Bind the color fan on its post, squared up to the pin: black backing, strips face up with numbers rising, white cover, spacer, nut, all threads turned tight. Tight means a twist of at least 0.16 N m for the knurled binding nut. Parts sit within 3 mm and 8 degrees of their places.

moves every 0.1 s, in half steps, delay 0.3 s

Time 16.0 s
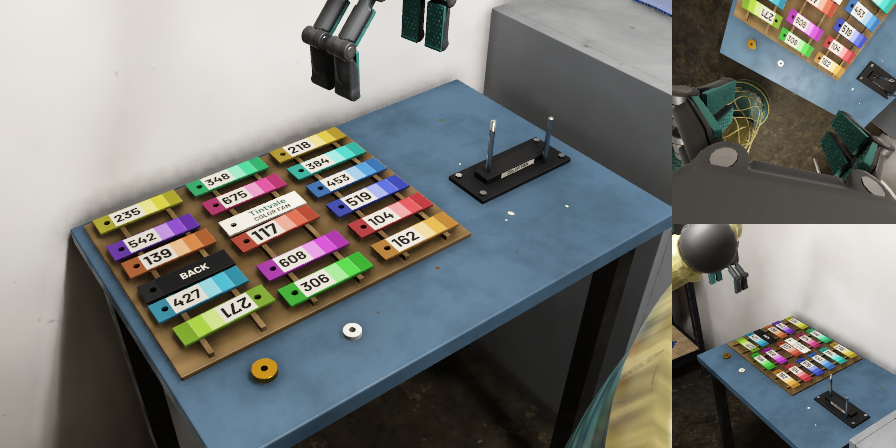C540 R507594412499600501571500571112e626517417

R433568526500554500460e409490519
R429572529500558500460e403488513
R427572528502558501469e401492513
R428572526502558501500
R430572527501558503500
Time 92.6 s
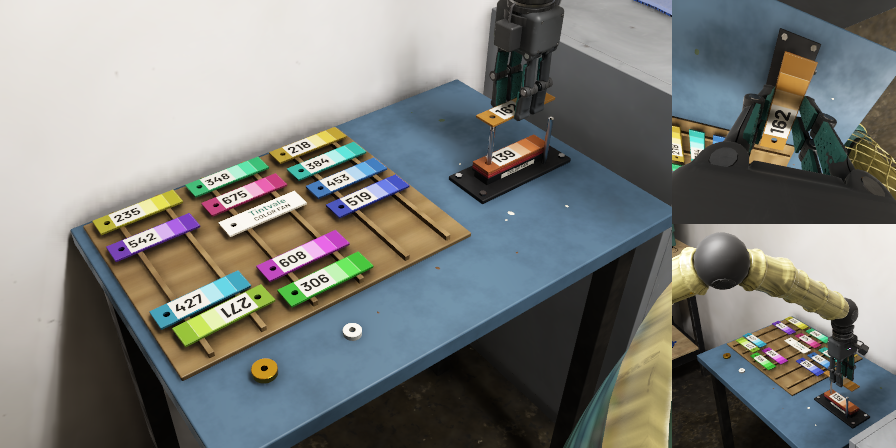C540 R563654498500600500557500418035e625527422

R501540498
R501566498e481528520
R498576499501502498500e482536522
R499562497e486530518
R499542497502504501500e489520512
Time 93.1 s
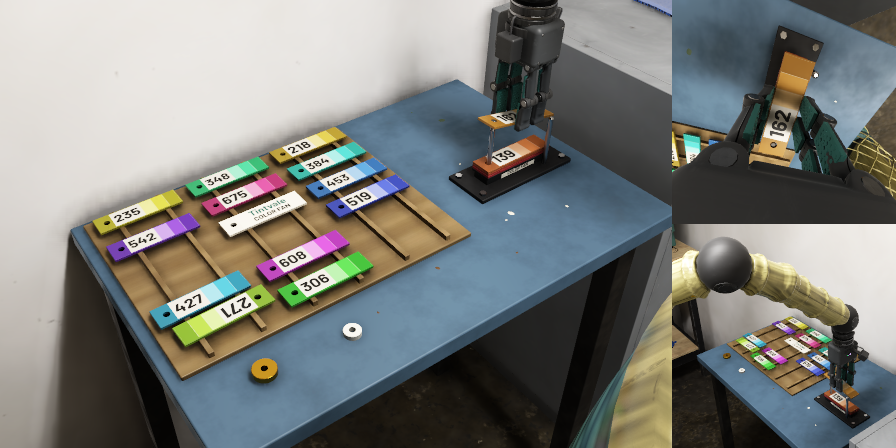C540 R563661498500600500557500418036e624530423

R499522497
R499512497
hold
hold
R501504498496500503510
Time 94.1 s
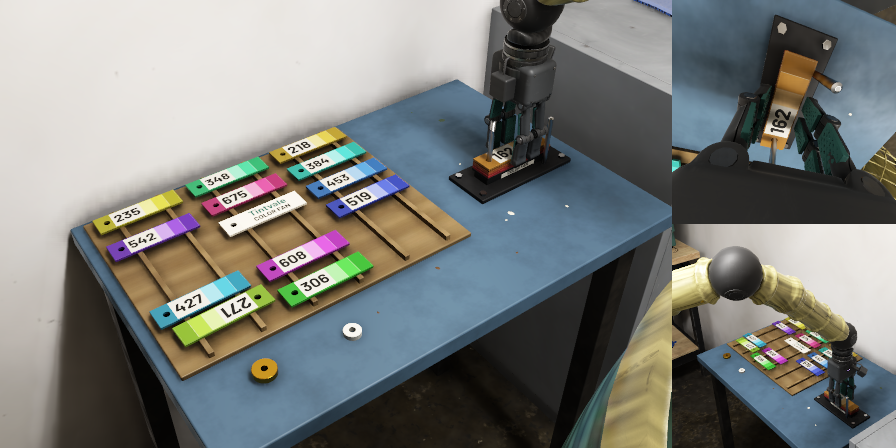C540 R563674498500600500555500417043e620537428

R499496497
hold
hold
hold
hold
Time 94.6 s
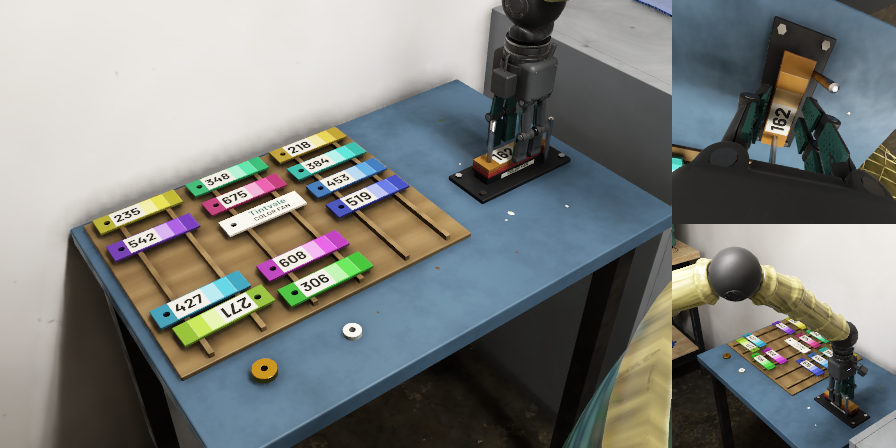C540 R563673498500600500555500417043e621536428

hold
R498498499
R496498498
hold
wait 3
R501496498
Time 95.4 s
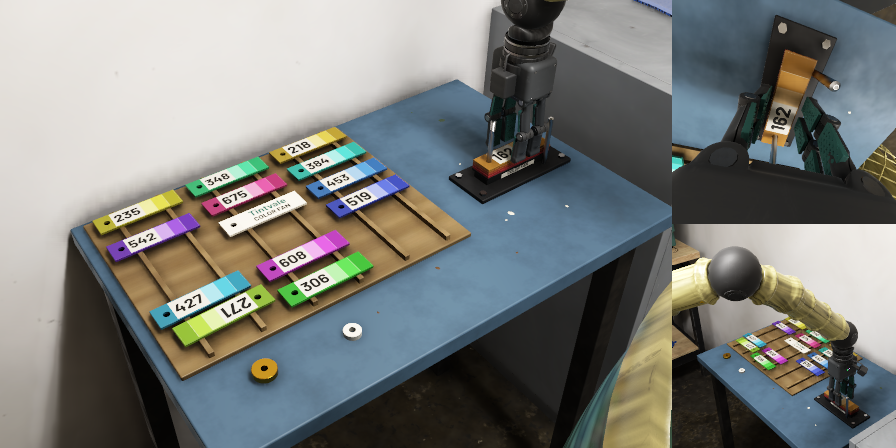C540 R563673498500600500555500417043e621536428

hold
R498492499
R498472499
R498446499e513472484
R494420499e516462477
R487410498e512458477
R462426503e488468489
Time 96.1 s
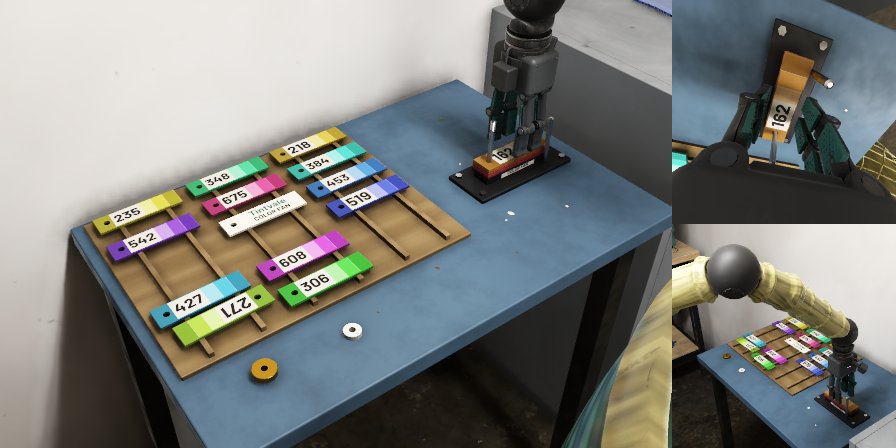C540 R563669498500600500555500417043e621535427

R438458511e458484508
R415490517e430502523
R401510519e415514531
R395520520e408520531
R395522520e404522530
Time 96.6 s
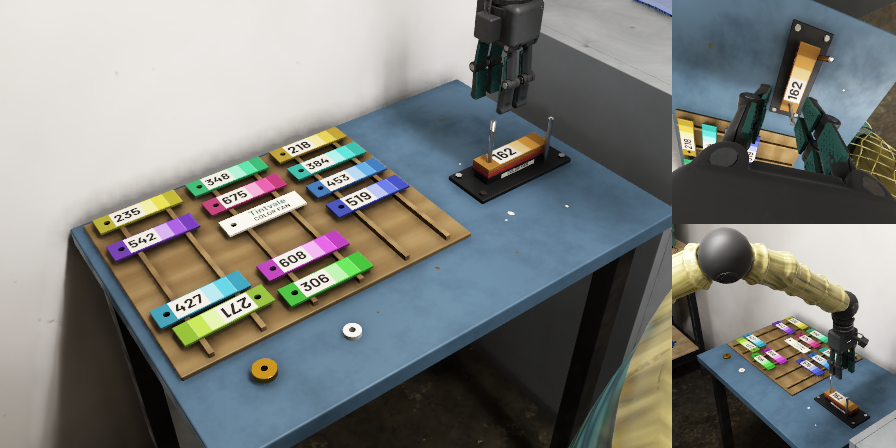C540 R553651500500600500555500416043e620526423

R395524520e406528526
R394522522502502501500e406530521
R393520520e405534519
R393518520e407538515
R395520520e407540511
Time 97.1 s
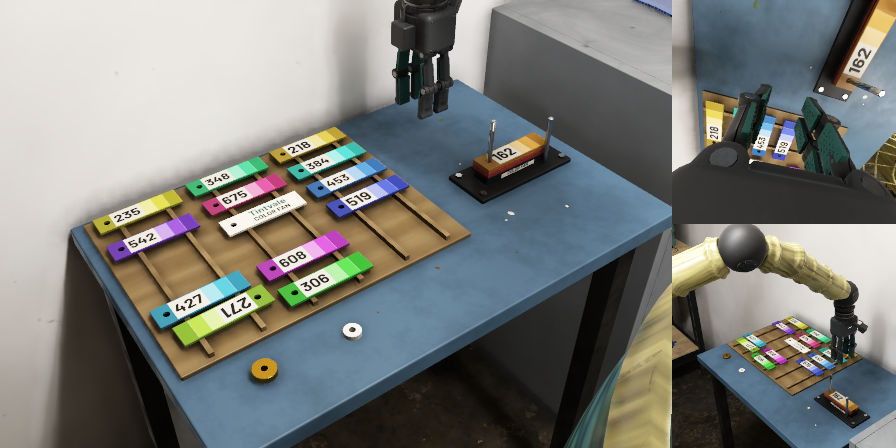C540 R525657506500600499555499416043e594531431

R394522522e406546508
R397528521e407556506
R405534519e413560503
R433540513e436556503
R464544509
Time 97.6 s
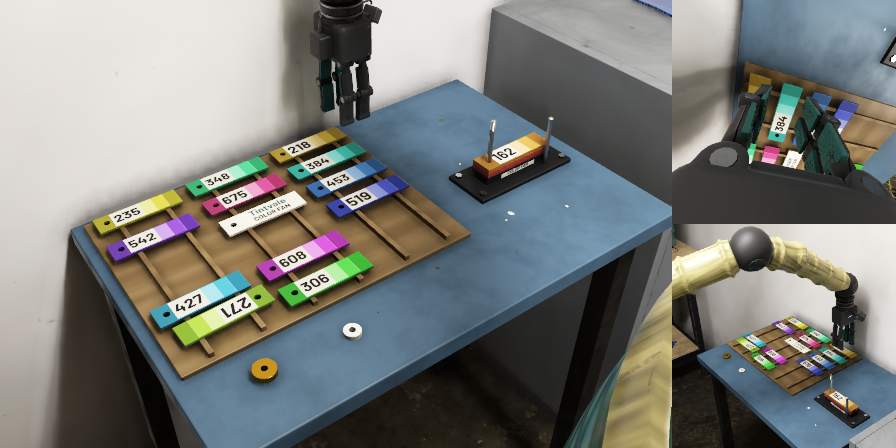C540 R495663512500600499554499416043e567542435

R487532504
R497516501
hold
hold
hold
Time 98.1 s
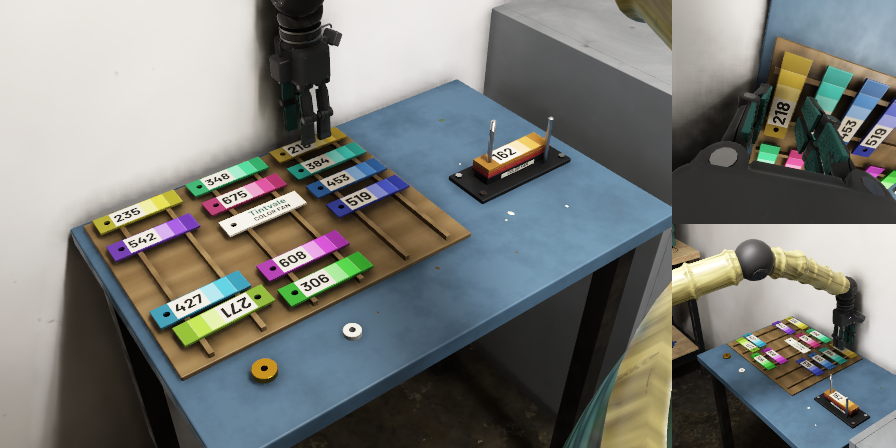C540 R482673515500600499554499416043e551556436

hold
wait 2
R501508498
R501518498
R499522497500498500500
R499520497
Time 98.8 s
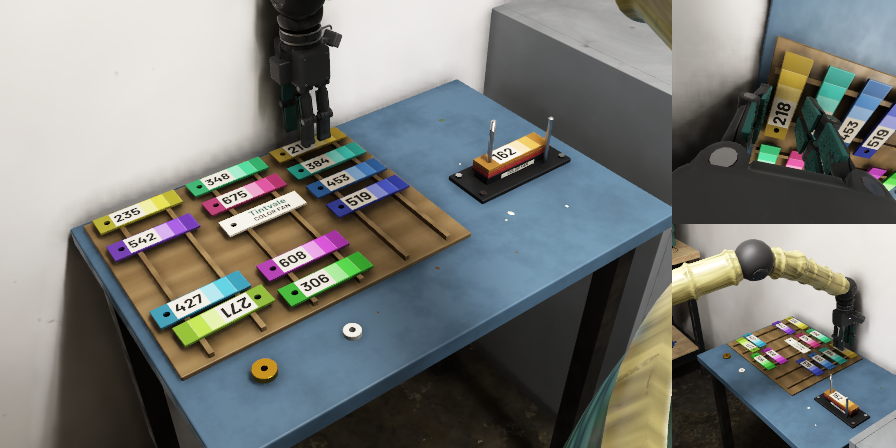C540 R482673514500600500554500416043e551556436

R501514498
R501506498
R498502499
hold
hold
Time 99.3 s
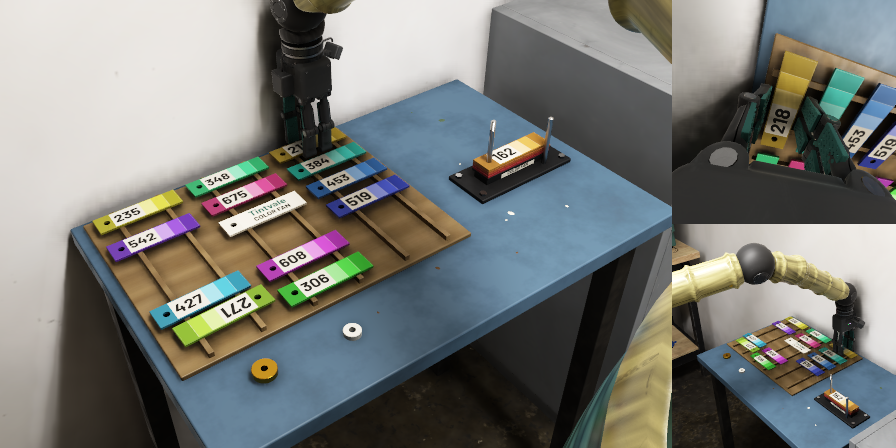C540 R483679514500600500555500417043e550559436

hold
R501498498500500500487
hold
hold
hold
R499490497
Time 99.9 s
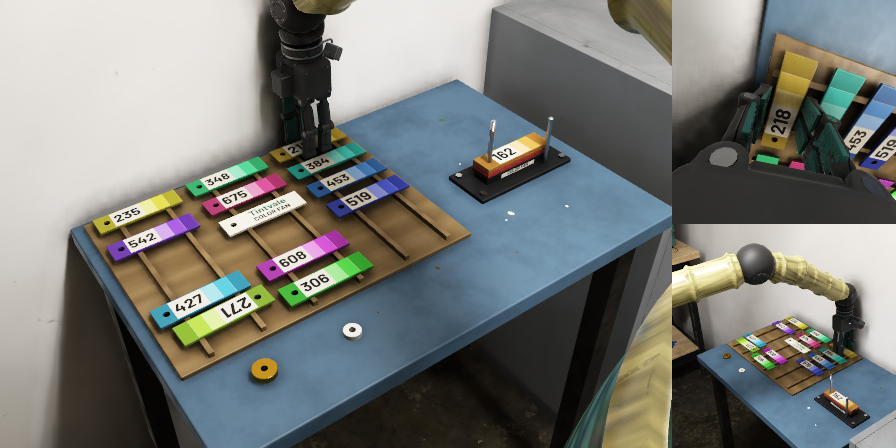C540 R482679514500600500555500417042e550559436

R501474498
R511458497
R528450494e538458499
R548450489e556450500
R571456485e570446500
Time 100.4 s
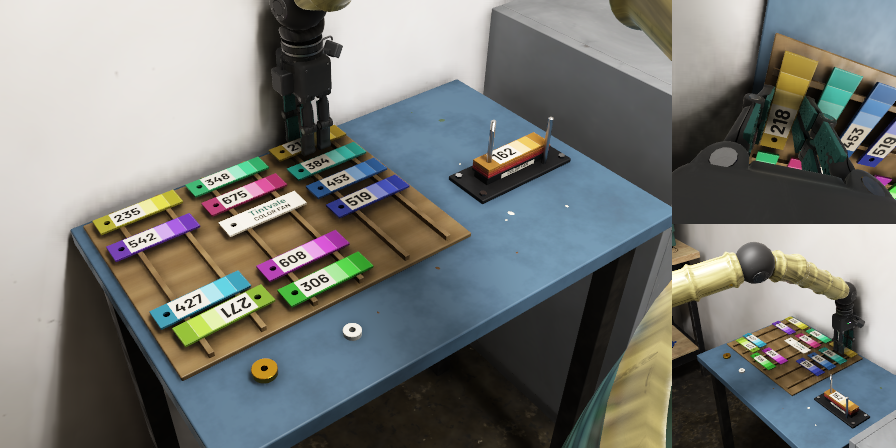C540 R482677514500600500555500417035e551557436

R584462480e581444496
R591462479e586448495
R593460480499498497500e586452490
R593460480e585456487
R591462479e587460484
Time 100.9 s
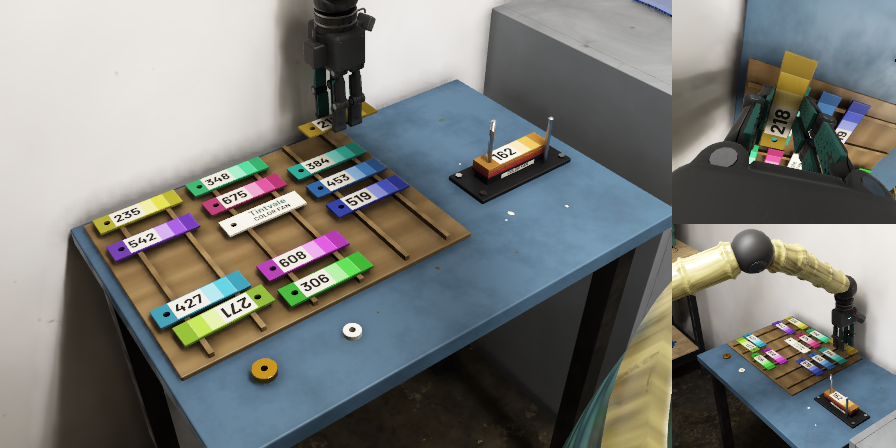C540 R498665511499600500555501417035e567543435

R593464480
R595468481
R596474479498498499500
R597484478e591484477
R599492479e591492477
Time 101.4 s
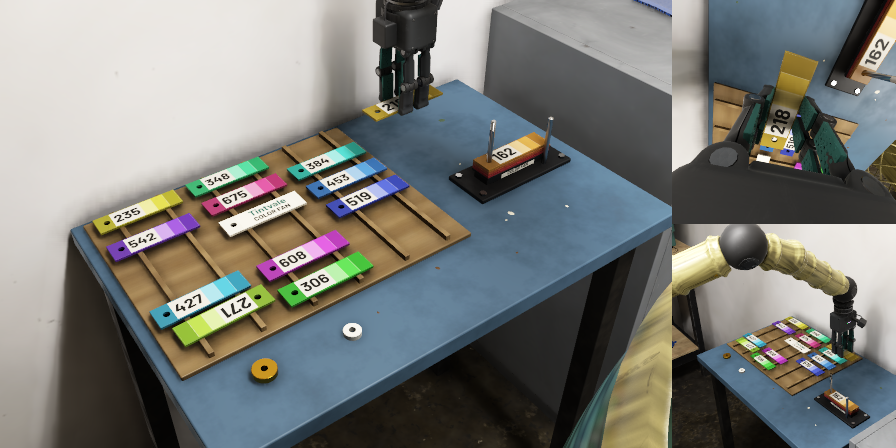C540 R523654506500600500556501417035e592531431

R598498480e582496477
R590502483e573498477
R573506485e557502480
R551510488
R530512493
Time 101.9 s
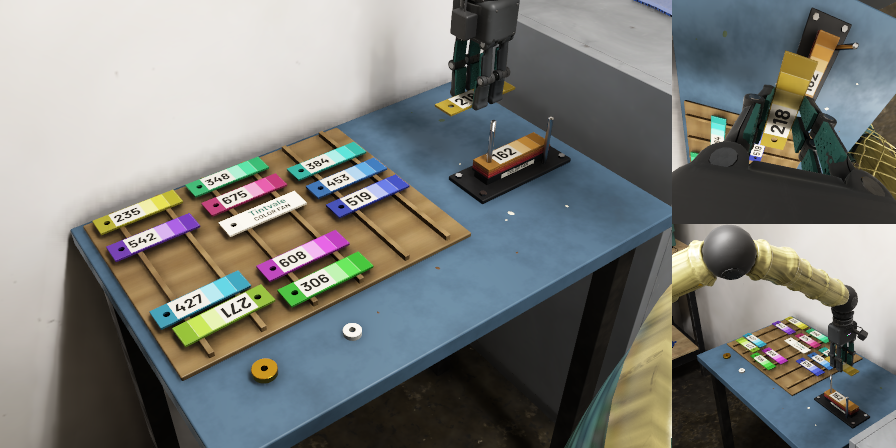C540 R550651500499600500557500418035e616526425

R513510497
R501506498
hold
hold
hold
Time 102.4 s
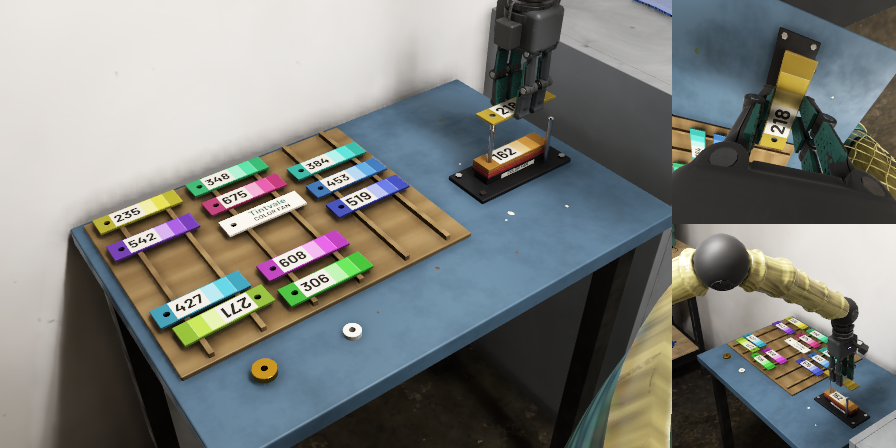C540 R563654498500600500557500418035e626527422

hold
R500504500
R502512501
R501522498
R501536498e497518510
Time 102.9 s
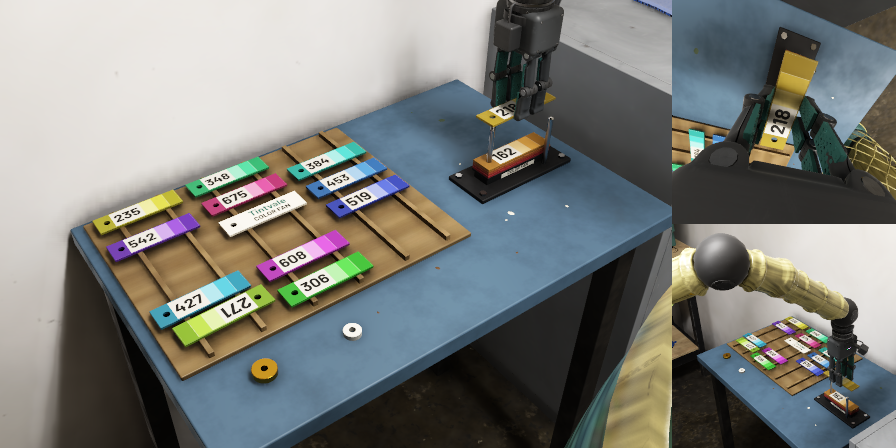C540 R563654498500600500557499418035e625527422

R501562498e486528518
R500576500e477532522
R500562500503502499500e482526518
R501540498502504501500
R499520497
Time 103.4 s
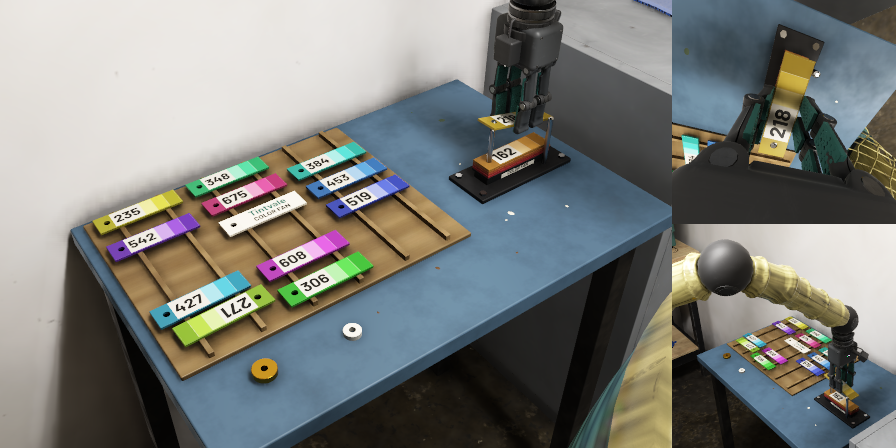C540 R563662498500600499556499417036e624532425

R499514497
hold
hold
hold
hold
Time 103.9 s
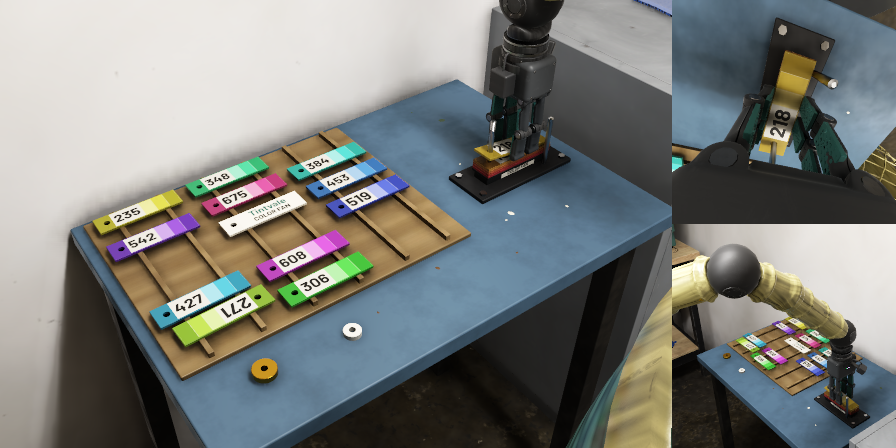C540 R563672498502600501555500417036e620535428

R498500499500500500500
hold
hold
hold
R500498500500500500500
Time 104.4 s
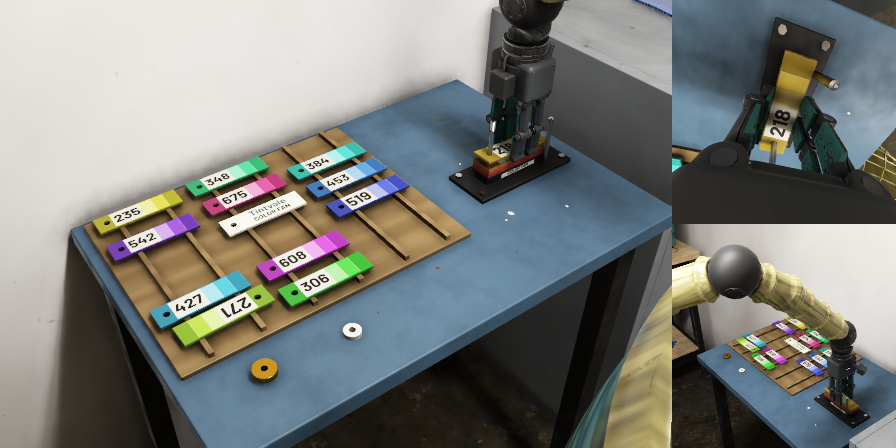C540 R563673498502600501555500417035e619535428

hold
hold
hold
R498500499500500500510
R499500497499502502508
R499502497498502504500
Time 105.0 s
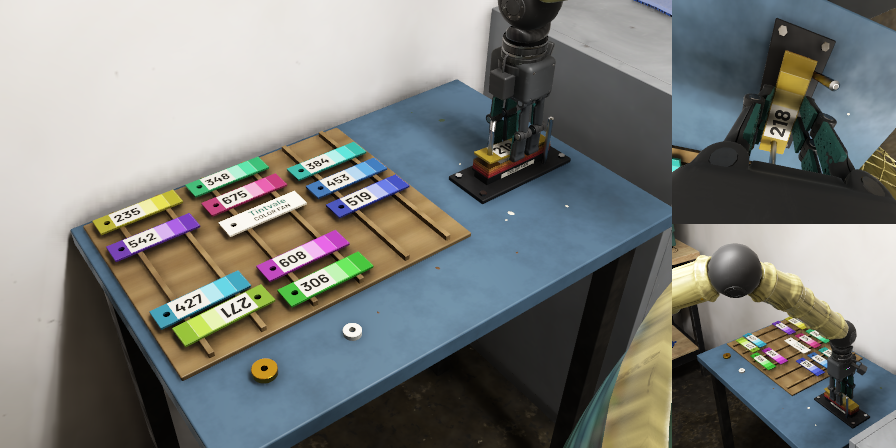C540 R563673498502600501556500417035e619535428

R499500497498502504500
hold
R498482499
R498460499
R497432496e519470480
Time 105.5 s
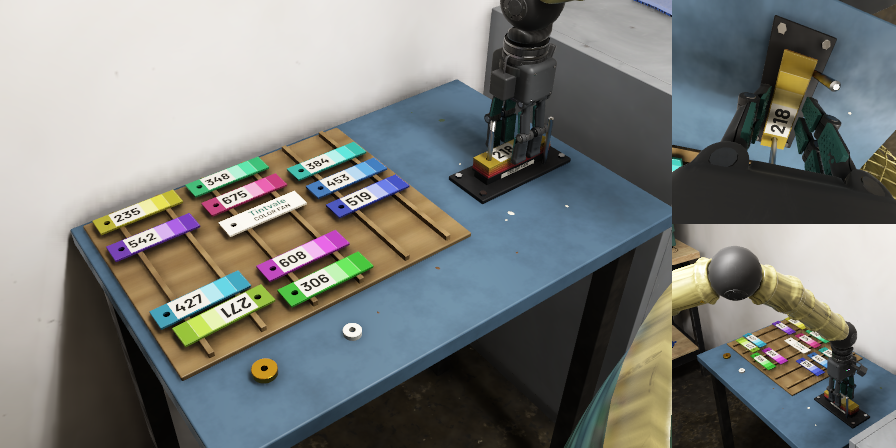C540 R563673498500600500555500416043e621536428

R496412495e522462475
R480414494e508460480
R457432492e485466490
R433464486e460478504
R412490484e438490516
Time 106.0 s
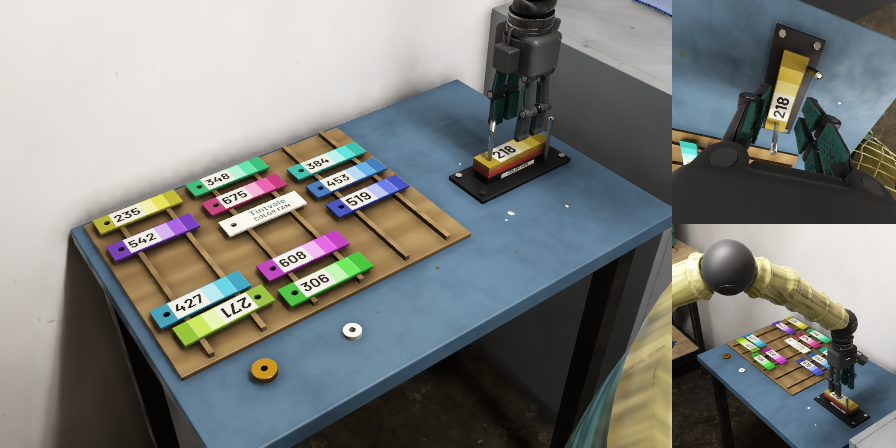C540 R563660498500600500555500416043e624529423

R401504483e426496521
R399510482e423500519
R400512480e421502518
R401512483e420502515
R398510484e419502513
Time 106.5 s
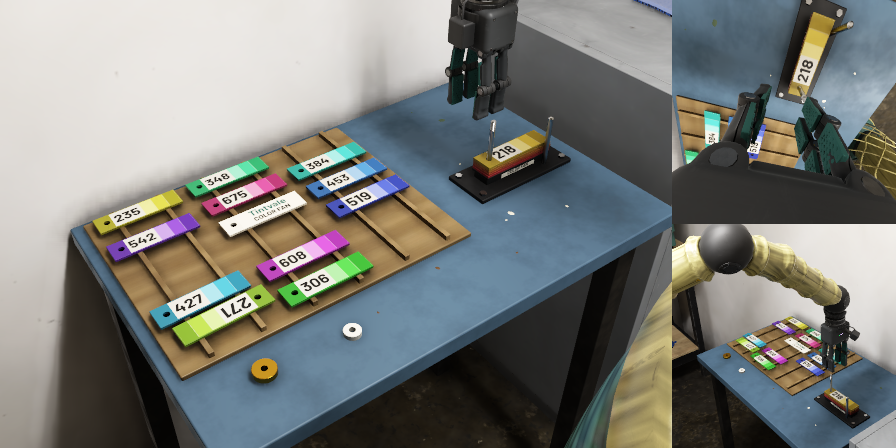C540 R543651495500600500555500416043e611523425

R397508481e419506510
R398508479e419508508
R399510482e420510506
R399510482e419512506
R399510482e418516503
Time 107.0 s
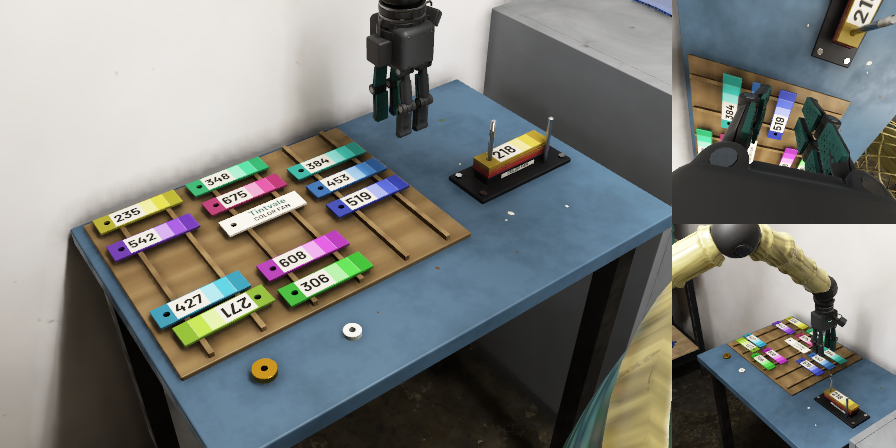C540 R515655490501600500555500416043e588523428

R397510481500498500500e420518499
R398510479e419520497
R399510482e420522495
R399510482e420524493
R397510481e422526489
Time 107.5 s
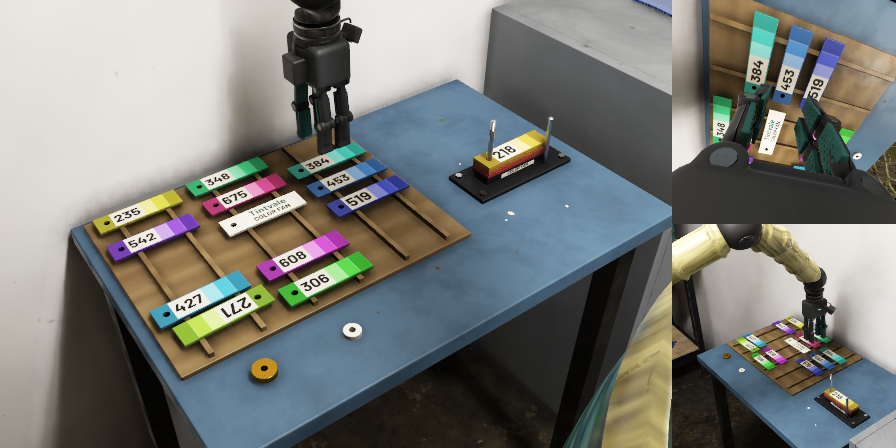C540 R487658485501600500555499417043e565527429

R397510481e423530488
R399510482e420534486
R399510482e419536483
R399512482e422540480
R397512481e423544479
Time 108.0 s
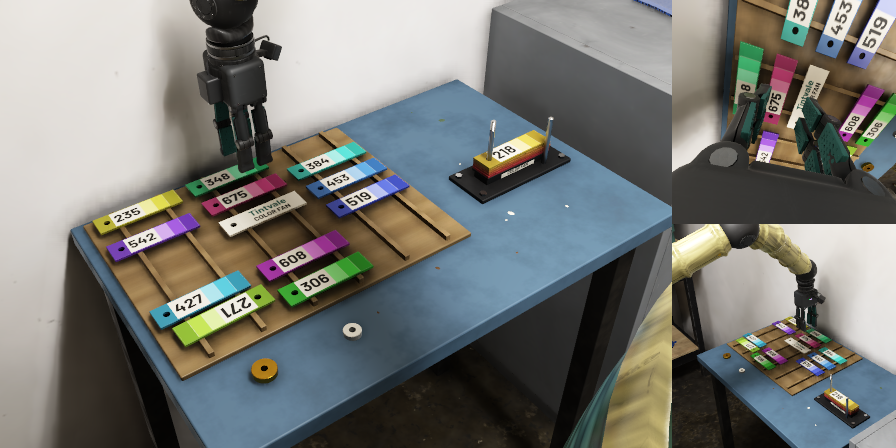C540 R456661479501600500555499417043e537537426

R402516481e424550477
R405522483e427558476
R426532487
R457540492
R484534496
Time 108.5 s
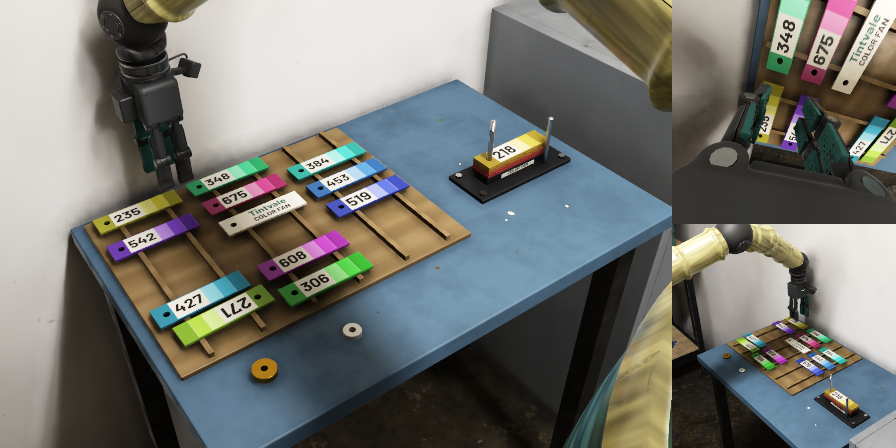C540 R430664475501600500555499417043e520547421

R497520501
hold
R500502500
hold
hold
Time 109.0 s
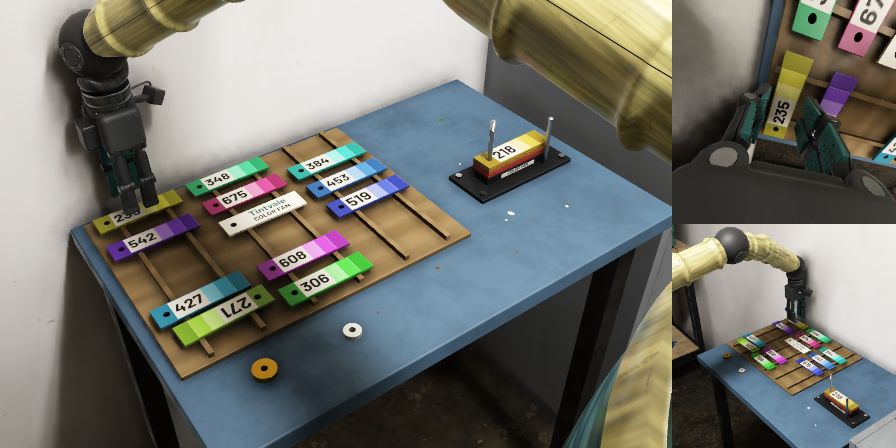C540 R419673473501600500555499417044e510558418

hold
hold
hold
R502500501
hold
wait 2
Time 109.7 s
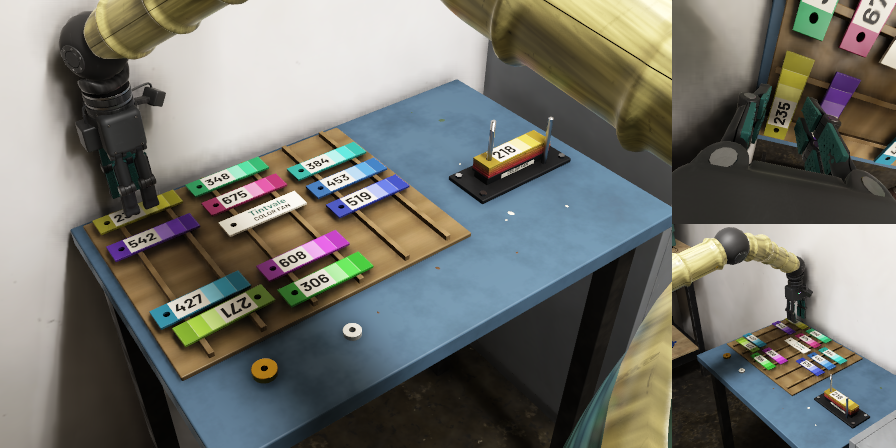C540 R419673473500600500555500417043e509559418

R501508498
R503518499
R503522499
R501520498
R501514498
R501508498
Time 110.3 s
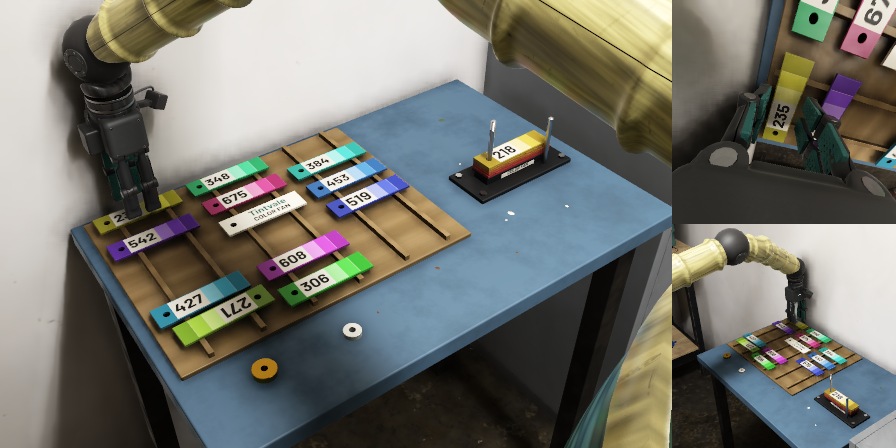C540 R420675473500600500555500417043e509560418

hold
hold
hold
R498498499500502500487
hold
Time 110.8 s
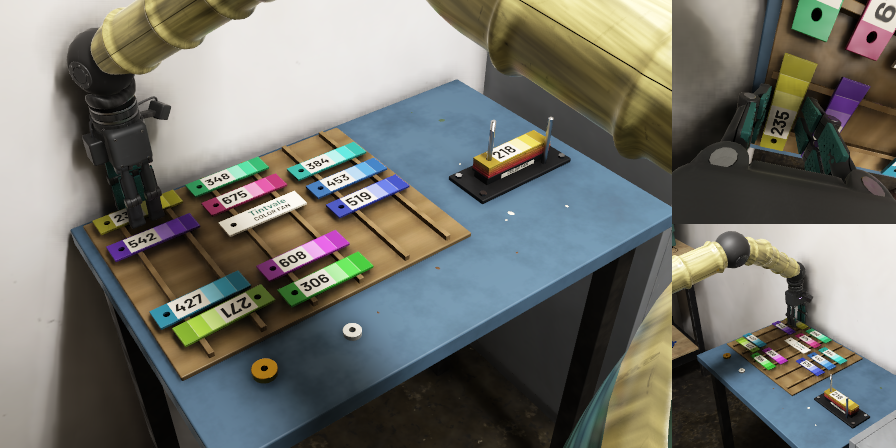C540 R420679473500600500555500417044e509562418

R500500500500500500500
hold
R501490498
R503474499500500500494
R513460502
R531456505e534458513
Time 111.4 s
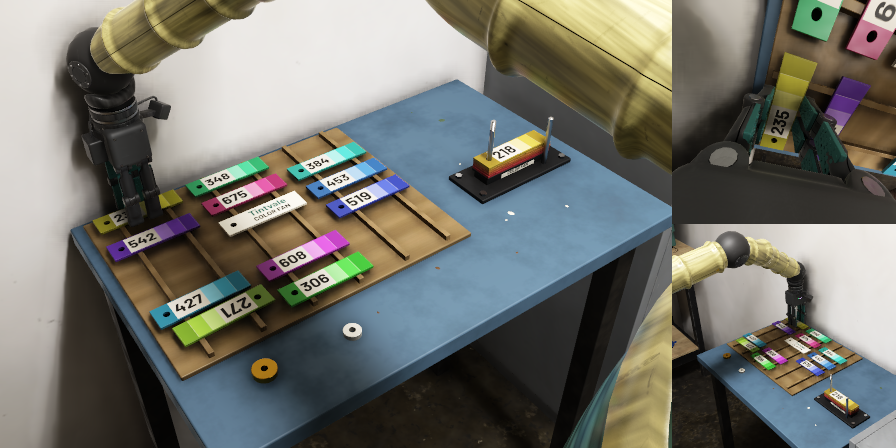C540 R420679473500600500555500416036e509562418

R554462508e553450520
R579474513e564448524
R593480516e574450527
R599480517e579452525
R601480518e579454520
